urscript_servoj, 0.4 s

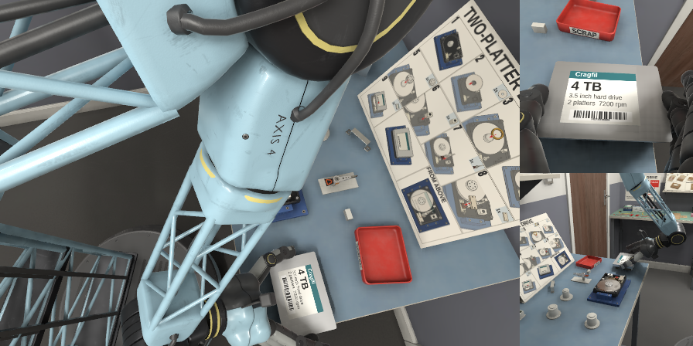R joints -35 82 -20 138 1 -91 112, 543 94 42, 78 24 -58, 31 -95 4, 140, tips 0 -84 177, 30 98 175, 0 80 179, -30 101 174. Torso joints 696. Camera 472 103 658, -4 37 -93, 99 10 -1
servoj([-0.6123, 1.4335, -0.3432, 2.4046, 0.0136, -1.5940, 1.9544])
rq_move(20)
set_thumb([0.000, -0.084, 0.177])
set_index([0.030, 0.098, 0.175])
set_middle([0.000, 0.080, 0.179])
set_ring([-0.030, 0.101, 0.174])
set_torso([0.696])

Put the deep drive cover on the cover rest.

servoj([-0.6108, 1.4362, -0.3409, 2.4013, 0.0148, -1.5918, 1.9527])
rq_move(46)
set_thumb([0.000, -0.075, 0.179])
set_index([0.030, 0.097, 0.175])
set_middle([0.000, 0.066, 0.181])
set_ring([-0.030, 0.098, 0.175])
